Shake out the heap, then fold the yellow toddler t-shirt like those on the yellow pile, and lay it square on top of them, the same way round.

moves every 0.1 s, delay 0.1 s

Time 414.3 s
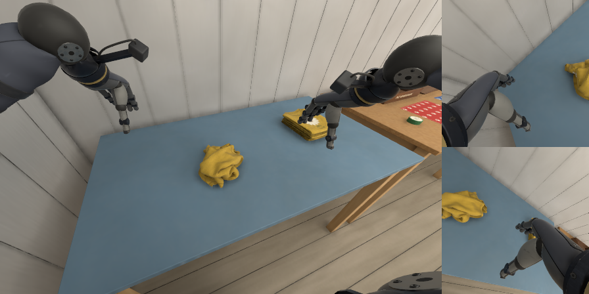C541 R565565342500600500478500598096t515488623i521606624m504606625r487607622l472604602e625516258 L439557348500600500522500403096t515512623i521394624m504394625r487393622l472396602e385540278 E487541

hold
R505501505500501500500
R513503512500503500500
R520505518500504500500
R523506522500505500500
R525507524500506500500
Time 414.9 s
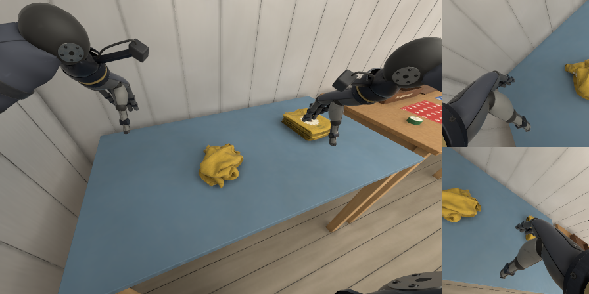C541 R571567347500600500482500598096t515488623i521606624m504606625r487607622l472604602e626518260 L439557348500600500522500403096t515512623i521394624m504394625r487393622l472396602e385540278 E487541

R527507526500506500500
R529507528500507500500
R531507529501507499500
R532508530501507499500
R533509531500508500500
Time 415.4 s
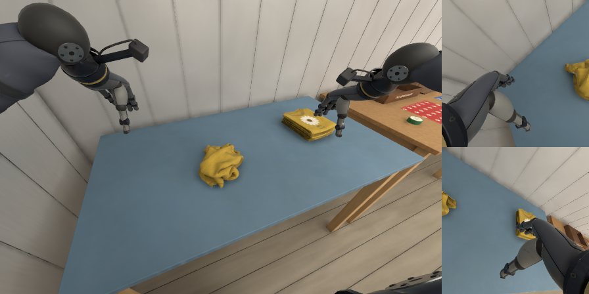C541 R587571362500600500494500600096t515488623i521606624m504606625r487607622l472604602e625520265 L439557348500600500522500403096t515512623i521394624m504394625r487393622l472396602e385540278 E487541

R533508532500508500500
R534508532501508500500
R533508531501507500500
R532508531501507499500
R531507530501507499500
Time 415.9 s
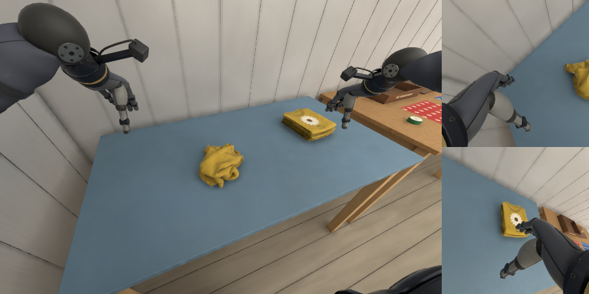C541 R605576379499600499509501600096t515488623i521606624m504606625r487607622l472604602e622521276 L439557348500600500522500403096t515512623i521394624m504394625r487393622l472396602e385540278 E487541

R529507528501507500500
R527506526501507500500
R525506524501506500500
R523505523501505500500
R521505520500505499500
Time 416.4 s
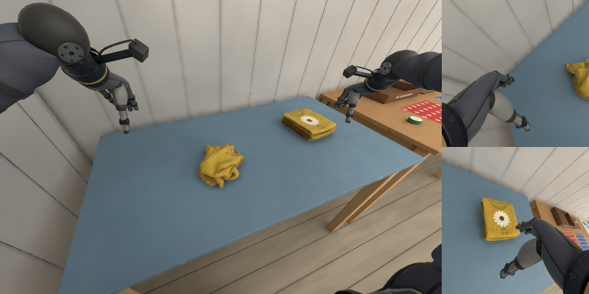C541 R621579393499600500521500598096t515488623i521606624m504606625r487607622l472604602e616523289 L439557348500600500522500403096t515512623i521394624m504394625r487393622l472396602e385540278 E487541

R514503514
R506501506501502500500
hold
hold
R498500499500499500500t500501500i500499500m500499500r500499500
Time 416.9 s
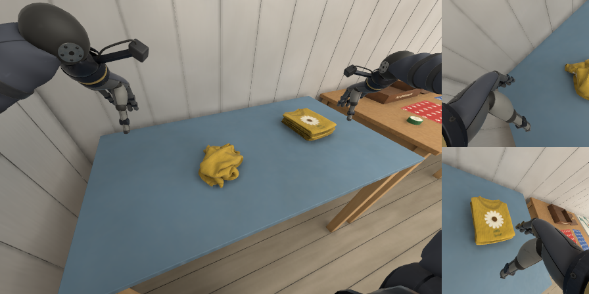C541 R626581398500600500525500597096t515488623i521606624m504606625r487607622l472604602e612525295 L439557348500600500522500403096t515512623i521394624m504394625r487393622l472396602e385540278 E487541

R489502498500496500500t500509501i500491501m500491500r500491500l500493504
R479503496500492500500t500511501i500487501m500488500r500488500l500491505
R474502495500490500500t500515501i500486501m500488500r500488500l501491504
R471502494500488500500t500506500i500495500m500490500r500490500l501492503
R468504494500487500500t500506500i500496500m500495500r500495500l500498501
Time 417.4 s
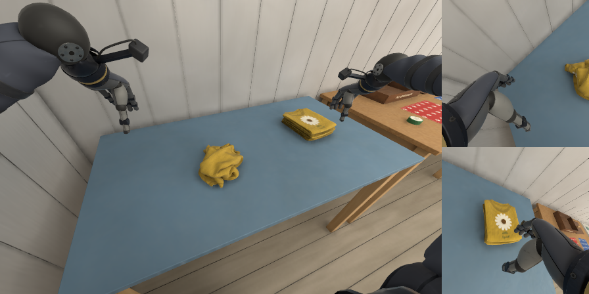C541 R617582397500600500513500599076t515501624i521591626m504594625r488594622l472595607e614525293 L439557348500600500522500403096t515512623i521394624m504394625r487393622l472396602e385540278 E487541

R466505494500487500500t500502500i500501500m500499500r500496500l500497501
R464505493500486500500t500511500i500495500m500499500l500498501e500497498
R462504492500485500500t500501500i500498500m500498500r500499500
R460504492500484500500t500508500i500496500m500497500
R459505492500484500500t500496500i500501500m500499500
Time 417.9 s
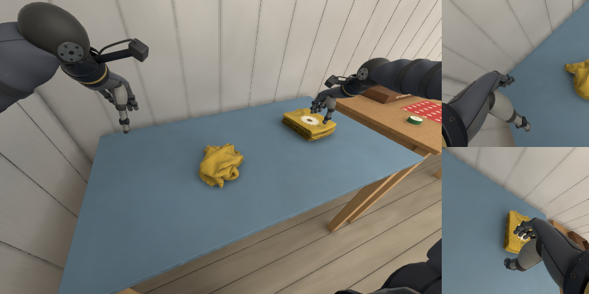C541 R597584393501600500486500599064t515509624i521587626m504589625r488589622l472591609e614524292 L439557348500600500522500403096t515512623i521394624m504394625r487393622l472396602e385540278 E487541

R458506492500484501500
R457505492500483501500i500501500
R457505492500483500500
R457505492500483500500
R458505492499483501500
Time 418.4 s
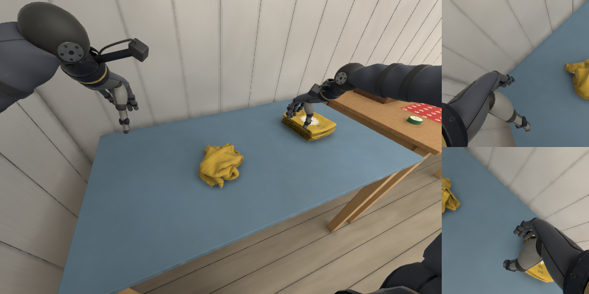C541 R574587389501600500456500590067t515506624i521588626m504588625r488589622l473591609e613524294 L439557348500600500522500403096t515512623i521394624m504394625r487393622l472396602e385540278 E487541

R459505492499484501500
R460505492500485500500
R461505492500485500500
R463504493500485500500
R465504493500486501500
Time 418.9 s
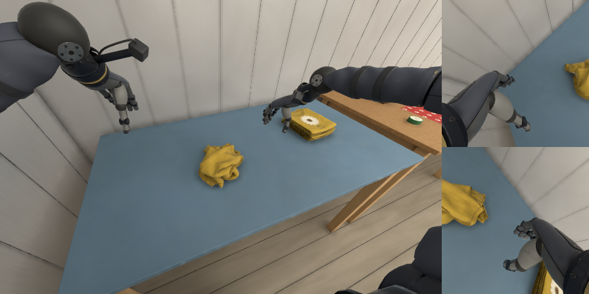C541 R552590385501600500431501573067t515506624i521588626m504588625r488589622l473591609e608525300 L439557348500600500522500403096t515512623i521394624m504394625r487393622l472396602e385540278 E487541

R468504494500487501500
R470504494500488500500
R473503495500490500500
R477503495500491501500
R487502497
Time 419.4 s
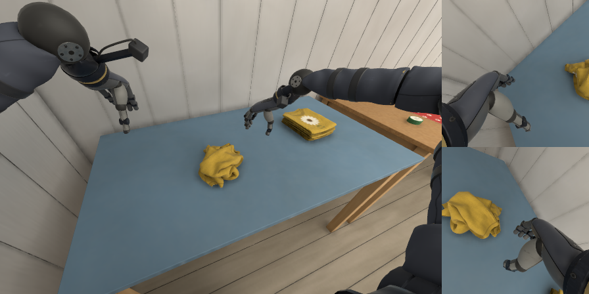C541 R536592382501600500417501556067t515506624i521588626m504588625r488589622l473591609e601527307 L439557348500600500522500403096t515512623i521394624m504394625r487393622l472396602e385540278 E487541

hold
R500499500500500500500
hold
R499500500t500504500i500497500m500496500r500496500l500496500
R498503501500503500500t500512500i500489500m500488500r500488500l500488500
